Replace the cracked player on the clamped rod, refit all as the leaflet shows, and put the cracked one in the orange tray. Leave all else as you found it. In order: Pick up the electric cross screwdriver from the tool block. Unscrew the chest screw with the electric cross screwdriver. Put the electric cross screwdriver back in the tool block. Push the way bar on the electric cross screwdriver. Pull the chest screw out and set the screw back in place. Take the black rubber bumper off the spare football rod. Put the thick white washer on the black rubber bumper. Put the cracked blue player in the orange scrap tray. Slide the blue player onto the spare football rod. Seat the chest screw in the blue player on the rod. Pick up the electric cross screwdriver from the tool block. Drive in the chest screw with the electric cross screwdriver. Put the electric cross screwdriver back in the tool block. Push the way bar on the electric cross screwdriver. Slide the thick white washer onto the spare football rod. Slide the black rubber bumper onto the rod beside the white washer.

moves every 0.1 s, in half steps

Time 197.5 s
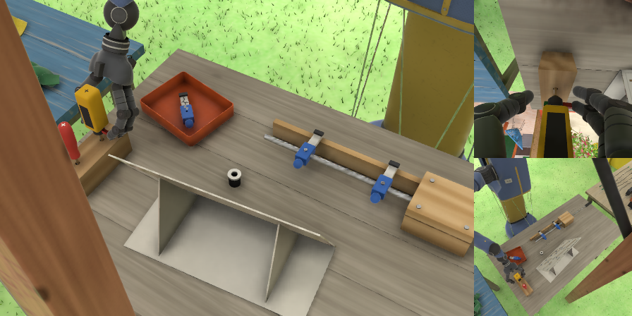C550 R410730479472584454585500447071t500453675i515545676m485547677e451621620

R490494507
R495498506m500497500
R496498505m500494499
Rm500493499
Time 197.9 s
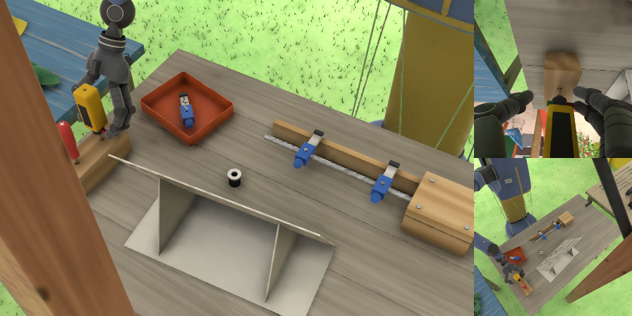C550 R408730480472584454585500447071t500453675i515545676m485548677e451621621

hold
hold
hold
R507496500t500501499i500499499
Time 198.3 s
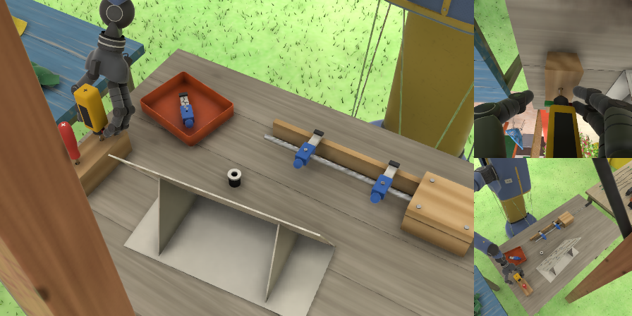C550 R408730480472584454585500447070t500453675i515545676m485546676e451621621

R523494500t500506491i500491486m500499500
R540488507t500511486i500488484
R547476529t500511486i500490487
R549464548t500509497i500501504m500494497e504490555
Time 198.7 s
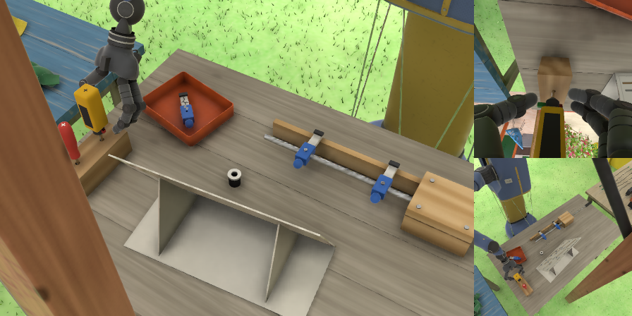C550 R415728483471584454585500447053t500464662i515533661m485545676e451620626

R559468538506496501500t500495505i500500499m500497495e505482529
R574482511514490499500t500499500i500498497m500490484e503478485
R583500477520486497500t500498497i500498495m500491487e503474438
R586510455524482495500t500501495i500499499m500498493e504474406
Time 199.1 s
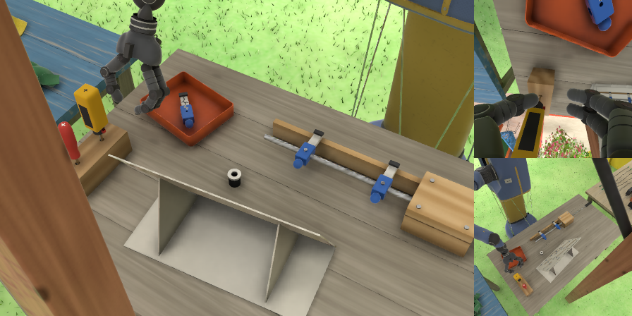C550 R430724486474587459588504453046t500464662i515532660m485533663e452615624

R589514445524482495500t500500497m500498498e508476391
R588514448524482495500t500501498m500499499e512478388
R588512451524480495500t500502499e517482387
R588512450522480493500t500503500i500497499m500498499e521486389
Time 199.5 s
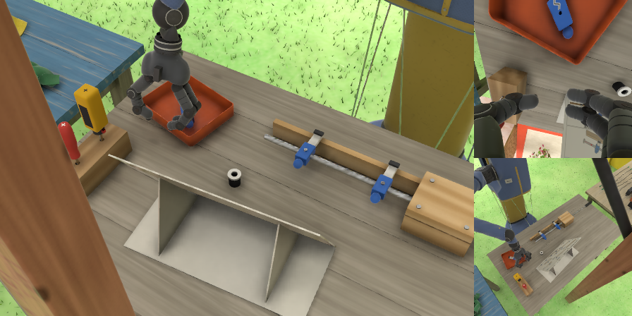C550 R449728475483594472594508467044t500465659i515532661m485532661e455609601

R587514449522482493500t500508498i500492497m500494497e523494389
R587516449522482493500t500501499i500499499m500498499e528498388
R588516448521480491500t500499500i500503500m500501500e533498389
R588512448518480491500t500497501i500505501m500503501e537500391
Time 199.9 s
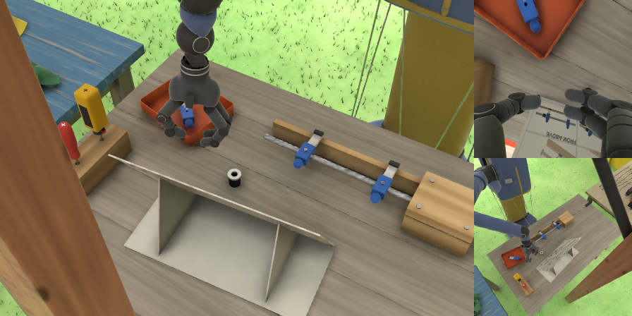C550 R469732464491599486598506483038t500468658i515529659m485529659e462607577

R585512450518480491500m500502501e540506397
R580516454518482491500i500501501e542512400
R565520463514486492500
R545524473509490496500
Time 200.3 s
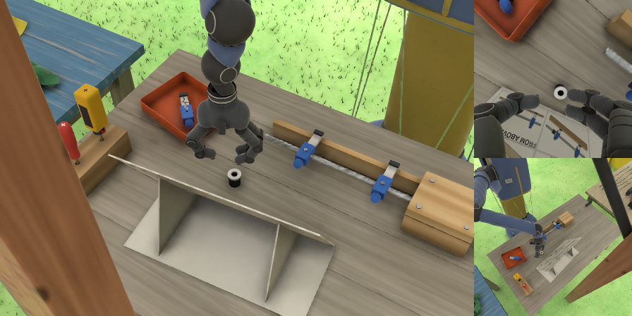C550 R486737455499600498600501497042t500467658i515532660m485531660e471608556

R523524487505494496500
R509522498
R503514500
R503506500
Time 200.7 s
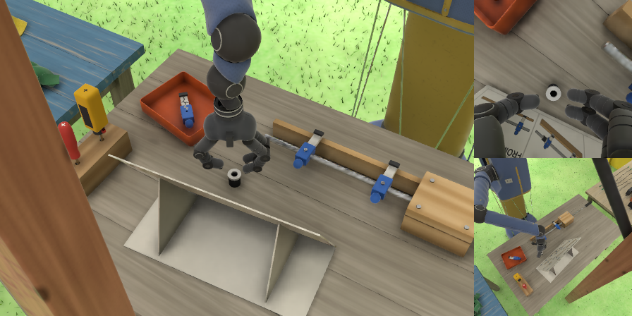C550 R489742453500600500600500500042t500467658i515532660m485531660e472612552

hold
R503498500
hold
R503498500
hold
hold
R503498500
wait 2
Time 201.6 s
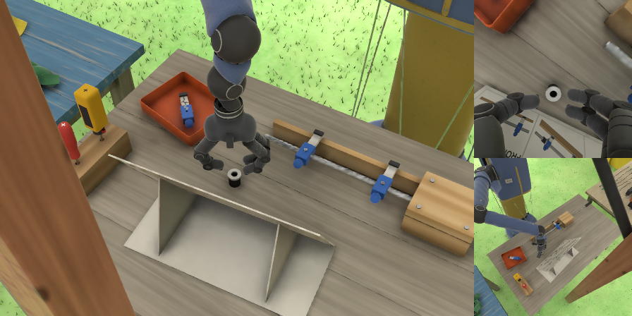C550 R489742453500600500600500500042t500467658i515532660m485531660e472612552

hold
R501508502
R503520500
R503522500
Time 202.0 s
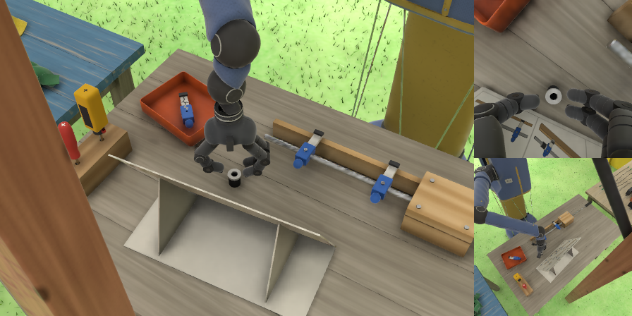C550 R489746453501600500600499499042t500467658i515532660m485531660e472614552

R503518500500498503500
R503512500
R503508500
R503502500
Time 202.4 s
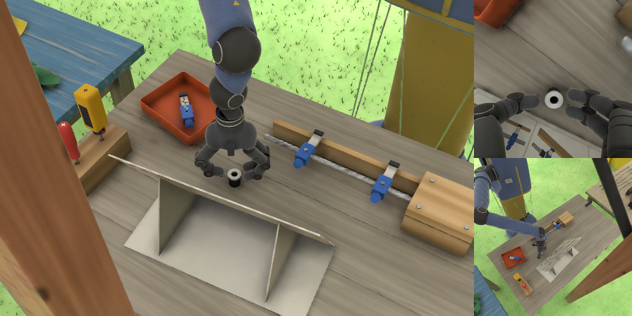C550 R488749453499600500600501500042t500467658i515532660m485531660e472616551

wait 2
Rt500505500i500496500m500496500
Rt500506500i500495500m500495500
Ri500495500m500495500
Rt500503500i500495500m500495500
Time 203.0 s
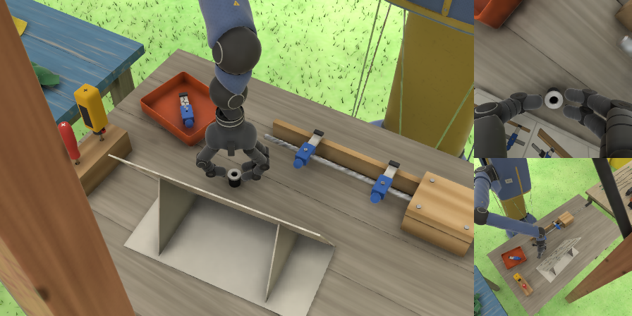C550 R489749453499600500600501500032t500472658i515527660m485527660e472616551

Rt500502500i500495500m500495500
Rt500502500i500495500m500495500
Rt500503500i500495500m500495500
Rt500503500i500495500m500495500
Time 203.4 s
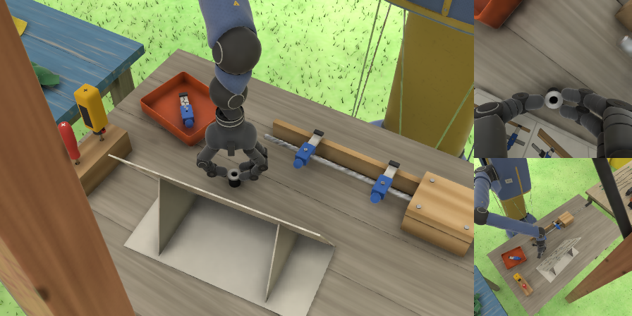C550 R489749453499600500600501500024t500475659i515522660m485521660e472616551

Rt500504500i500495500m500495500
Rt500499500i500499500m500499500
Rt500501499i500499499m500499499
Rt500502498i500498498m500498498
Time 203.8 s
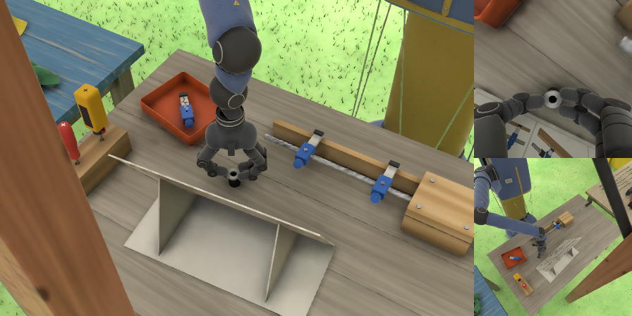C550 R489749453499600500600501500021t500475659i515519661m485519660e472616551

hold
Rt500504499i500497499m500497499
hold
hold
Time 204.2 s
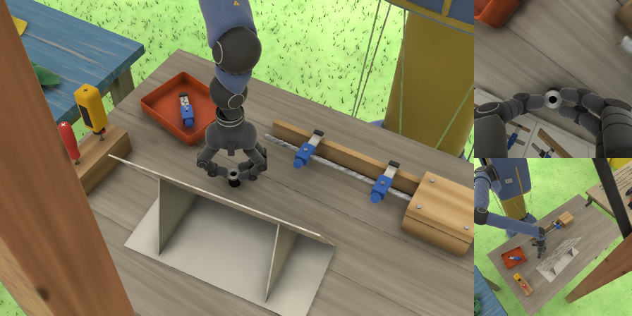C550 R489749453499600500600501500021t500476659i515520660m485520660e472616551

hold
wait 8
R503490500
R503480500e503490500
R503474500e503488500
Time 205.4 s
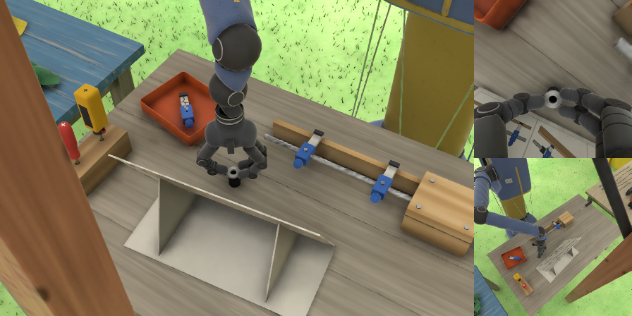C550 R489746453499600500600501500021t500476659i515520660m485519660e472615551

R503472500e503488500
R503474500
R503476500
R502484499
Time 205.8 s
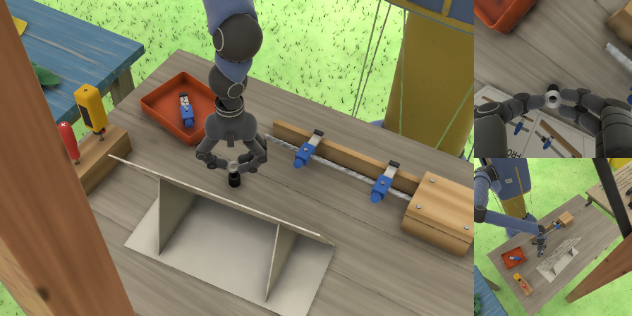C550 R489742453499600500600501500021t500476659i515520660m485519660e472611552

hold
hold
hold
R505494506497514492500
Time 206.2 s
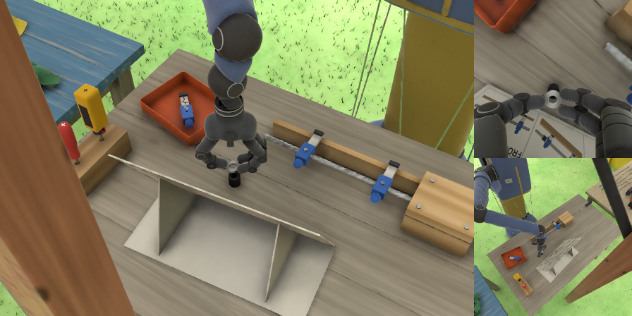C550 R489741453500600500600500499021t500476659i515520660m485519660e472611552

R508492514492528486500
R507494520490538480500
R511494522491546474500
R510492523493548470500e455548580
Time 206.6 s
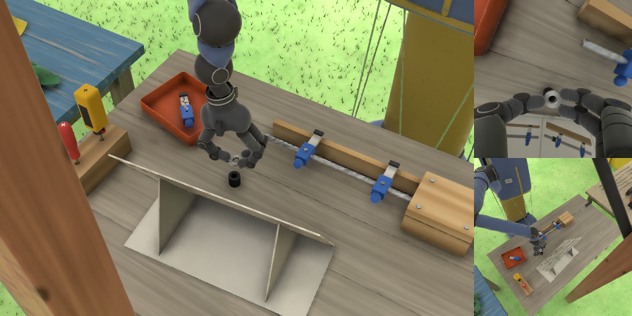C550 R491740457515598491593483469021t500476659i515520660m485519660e464618565

R511492522493548468500e461548578
R511492522496548465500e464556578
R513494523499546466500
R511492522501546464500
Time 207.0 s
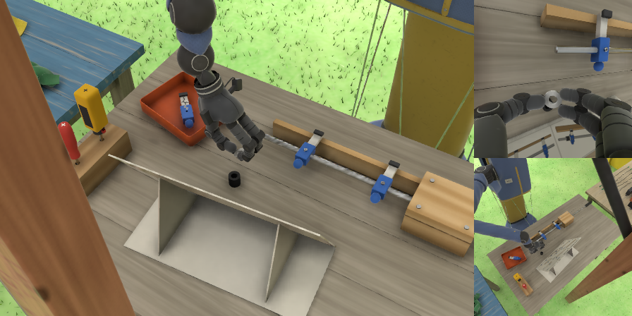C550 R493739461533592480569462439021t500476659i515520660m485519660e455628582

R511492524501546462500
R511494524502544460500
R511494524505542461500
R511494522508540458500e490560566
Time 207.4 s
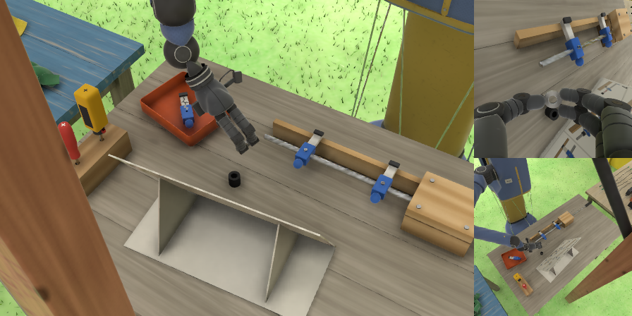C550 R495738466550581469531450419021t500476659i515520660m485519660e450642600

R511494522510538457500e492556562
R513496523512536456500e492558559
R513494523513534455500
R514496522515534453500
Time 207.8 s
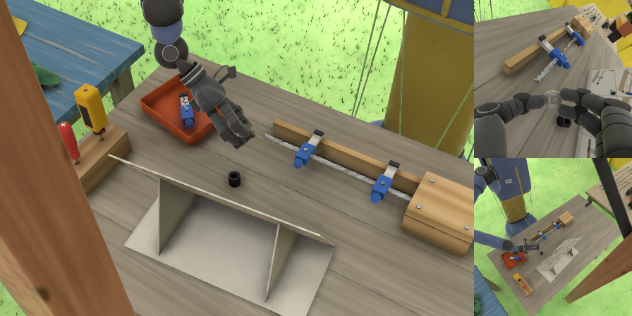C550 R498736471565565461491456411021t500476659i515520660m485519660e449654613

R513494520516532452500
R514496522519528453500
R511496522519528453500
R513496520518526451500e511560547
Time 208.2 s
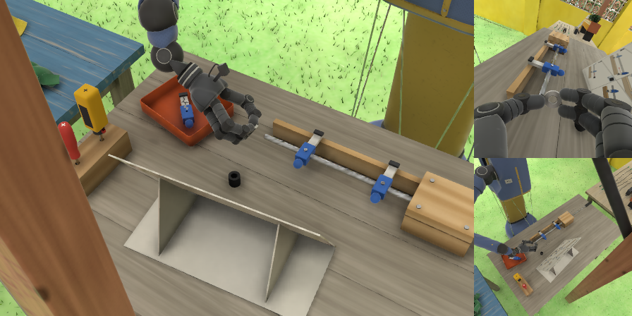C550 R500735476575547454458479412021t500476659i515520660m485519660e450667625

R513496520520522450500e514554545
R512500519519516455500
R512510516517512462500
R510518507509508476500
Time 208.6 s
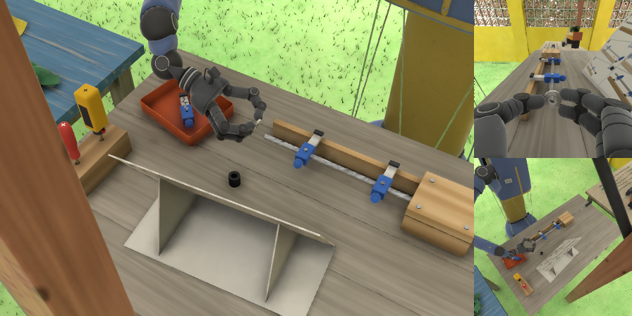C550 R502736479581531450446507416021t500476659i515520660m485519660e452677633

R510528503503504488500
R509530498
R508524497
R506516498
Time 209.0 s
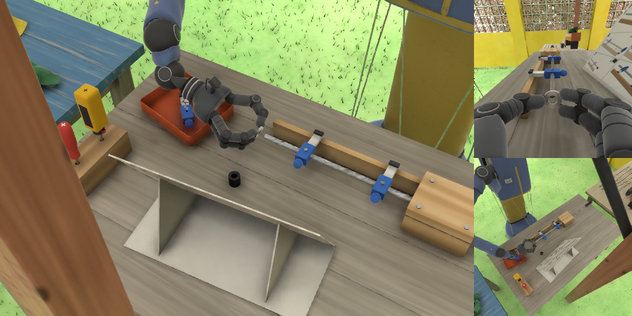C550 R503742479582528449445509417021t500476659i515520660m485519660e454682632

R503508500
R503502500
hold
hold
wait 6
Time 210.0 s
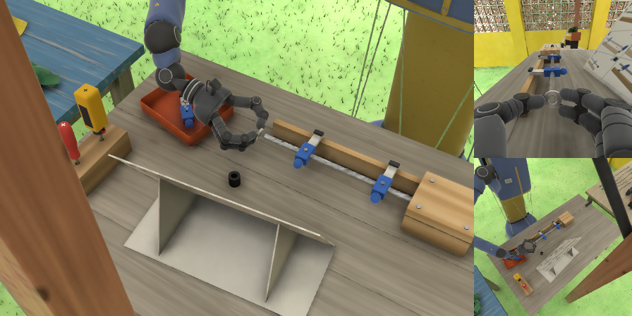C550 R504743479581528449445509417021t500476659i515520660m485519660e454683632

R507496500
R512494496
R514494495
R512496496
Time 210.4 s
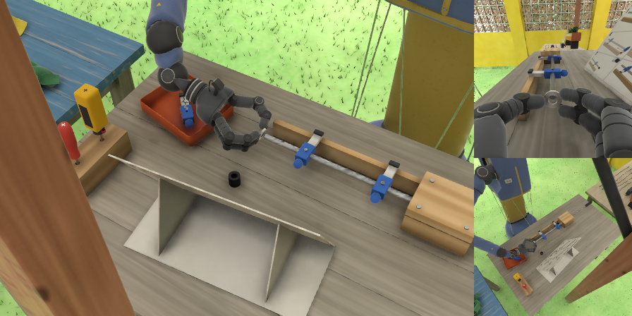C550 R505742478582528449445509417021t500476659i515520660m485519660e454683632

R509498496
R509498496
hold
R506500498
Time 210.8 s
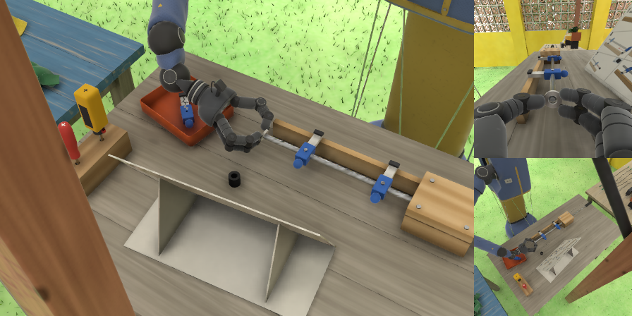C550 R506743477581528449445509417021t500476659i515520660m485519660e454684631

hold
R506500501
R506500501
R504498499
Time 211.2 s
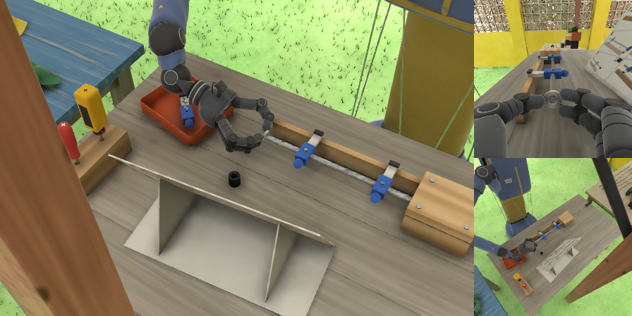C550 R507743477581528449445509417021t500476659i515520660m485519660e454684631

hold
hold
R506498498
hold
R508498497
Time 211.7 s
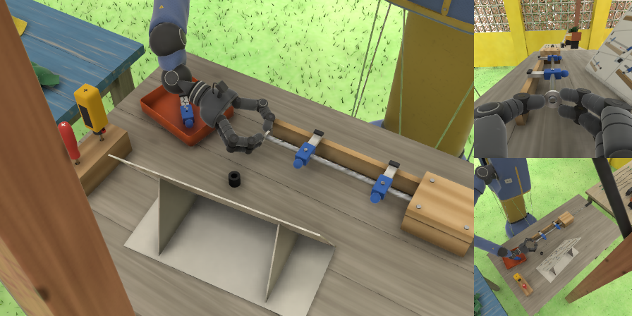C550 R507743477581528449445509417021t500476659i515520660m485519660e454684631

R508498497
R508498497
R508498497
hold
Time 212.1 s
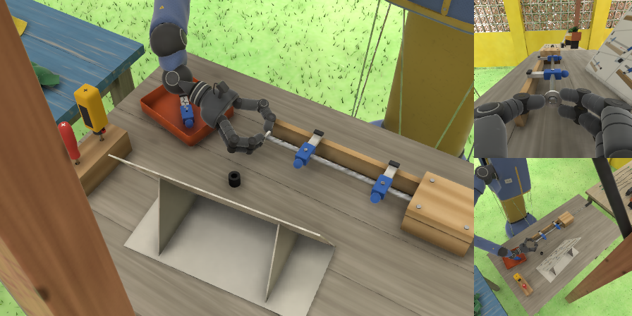C550 R508743477581528449445509417021t500476659i515519660m485519660e454685630

hold
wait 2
Rt500502499i500498499m500498499
R504498499t500500499i500499500m500499500
Rt500498500i500502500m500502500
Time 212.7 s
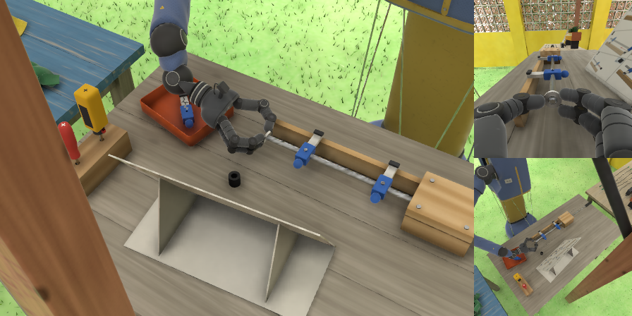C550 R508743476582528449445509417021t500476659i515519660m485519660e454685630

Rt500497500i500503500m500503500
Rt500496500i500506500m500506500
R501496502t500491501i500511500m500511500
Rt500494500
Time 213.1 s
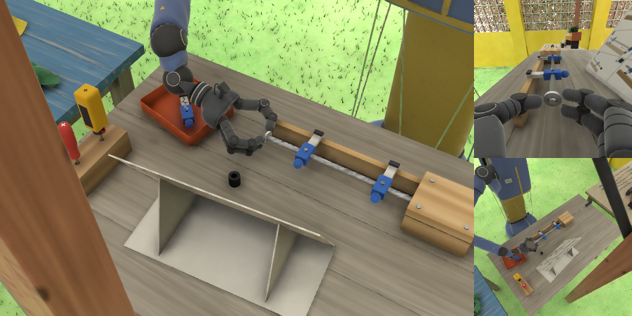C550 R508743476581528449445509417032t500470659i515526660m485525660e454685630

hold
hold
hold
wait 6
R498496504
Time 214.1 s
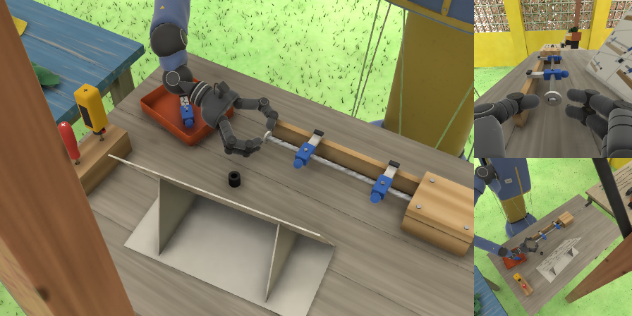C550 R508743476581528449445509417042t500467659i515532660m485531660e454685630

R489492508
R484478512
R483462513e494474512
R484454512
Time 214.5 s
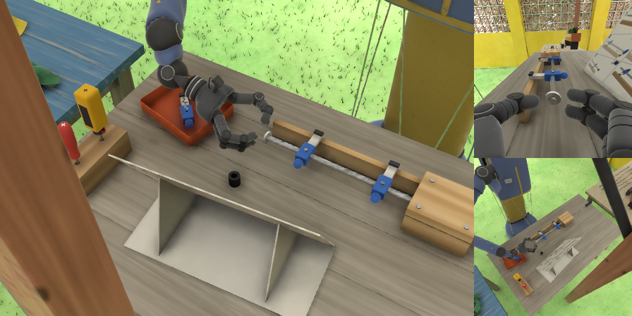C550 R505739479581528449445509417042t500467659i515532660m485531660e454682633

R487450510
R493464508
hold
hold
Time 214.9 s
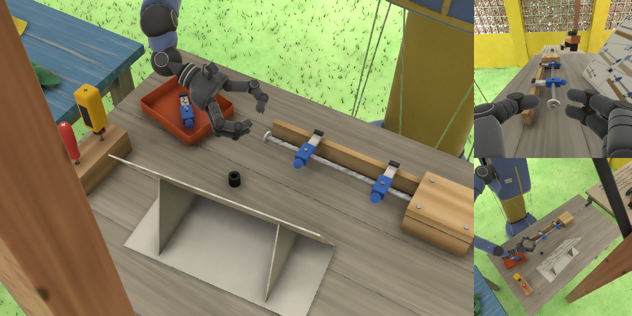C550 R502732480581528449445509417042t500467659i515532660m485531660e453678635

hold
hold
R503496500t500498502i500502502m500502502
Rt500486513i500515512m500515512
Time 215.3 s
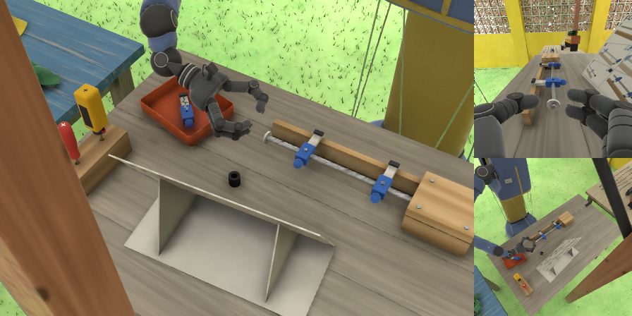C550 R502732480581528449445509417045t500465660i515533662m485533662e453678635

Rt500467519i500536519m500536519
Rt500454515i500544515m500544515
Rt500459505i500536506m500537506
Ri500519500
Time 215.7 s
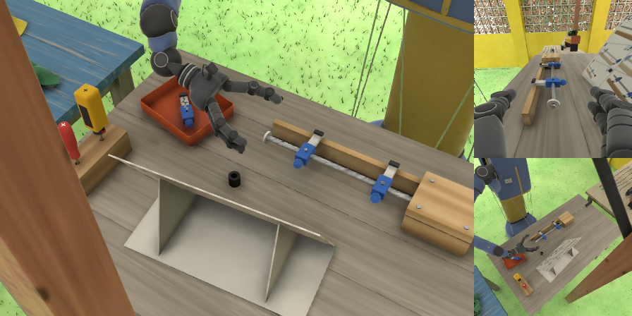C550 R502732480581528449445509417144t500415678i515582680m485582680e453678635

Rt500489498i500512498m500512498
hold
hold
R499496496494498512500t500508500i500491500m500492500
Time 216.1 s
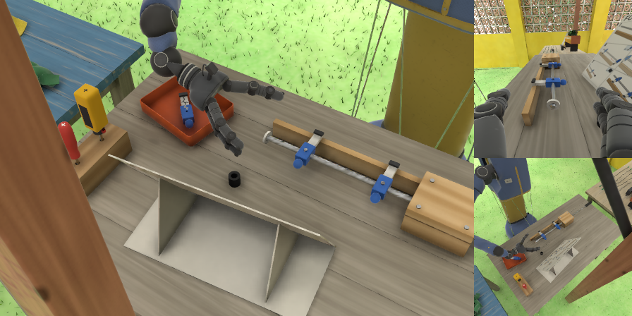C550 R502732480581529449445508417152t500409677i515589678m485589678e453678635

R498496491487496523500t500512500i500488500m500488500
R497496487482492529500t500511499i500489499m500489499
R497496487481490535500t500508499i500490499m500490499
R496494485479490539500t500506500i500489500m500489500
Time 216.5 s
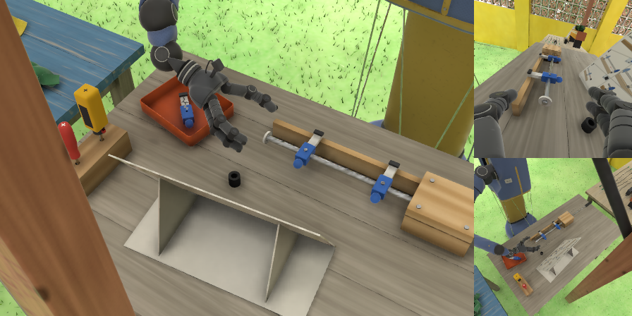C550 R500732477576540449451483414128t500423677i515573678m485573678e452673632

R496496485478488540500t500506500i500488500m500488500e490460480
R495496484479486541500t500507500i500488500m500488500
R492494483480484540500t500507500i500488500m500488500
R495494484483482541500t500508500i500488500m500488500
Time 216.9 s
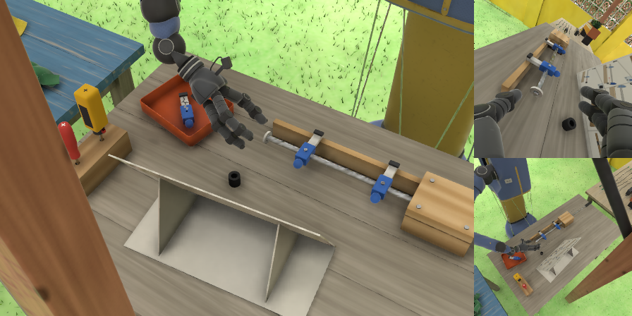C550 R498732474569553450471456415104t500431677i515558678m485559678e450665628

R495496484483482541500t500508500i500488500m500488500
R495496484483480541500t500509500i500488500m500488500
R496494485483480541500t500509500i500488500m500488500
R497494482485480539500t500510500i500488500m500488500e498462474
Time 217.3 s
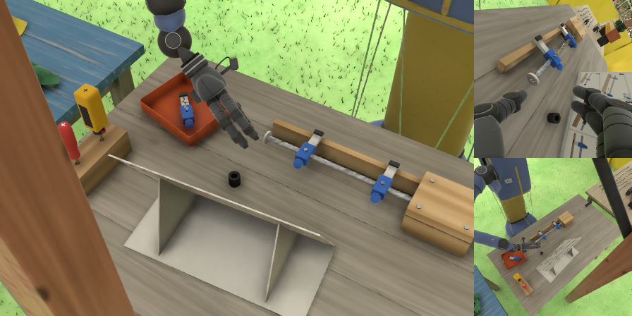C550 R497732470558565451500440420079t500442677i515544678m485544678e449657623

R495496484486478541500t500510500i500488500m500488500e495458466
R495496484488476540500t500510500i500488500m500488500
R495494484489474538500t500511500i500495500m500495500
R497494482490474540500t500512500i500495500m500495500
